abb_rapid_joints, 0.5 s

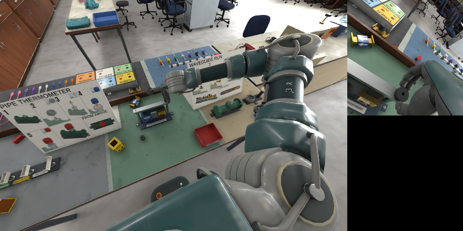R joints 99 56 -117 121 -135 61 -96, 518 -170 168, -1 0 -100, 100 -6 -1, 29, tips 14 24 124, 23 68 124, 6 69 125, -10 43 56, -22 41 51. Torso joints 799. Base. Head -24 57. Camera 116 -34 656, 49 -22 -84, -41 -91 0
MoveAbsJ [99.2,56.0,-117.3,120.7,-134.8,61.5,-95.8], vmax, fine, tool0;
g_MoveTo 28.8;
Set_thumb [13.7,24.3,123.8];
Set_index [22.9,67.6,124.5];
Set_middle [5.7,68.6,124.6];
Set_ring [-10.4,42.8,56.1];
Set_little [-22.0,41.5,51.1];
Set_torso [798.8];
Set_base [0.0,0.0,0.0];
Set_head [-24.1,57.3];

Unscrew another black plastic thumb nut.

MoveAbsJ [93.3,37.0,-109.2,107.6,-116.3,101.5,-38.8], vmax, fine, tool0;
g_MoveTo 35.7;
Set_thumb [15.4,21.4,124.1];
Set_index [23.4,72.3,125.5];
Set_middle [5.8,71.6,125.5];
Set_ring [-10.3,41.0,61.9];
Set_little [-21.8,39.9,58.1];
Set_torso [800.4];
Set_base [-0.3,0.1,0.0];
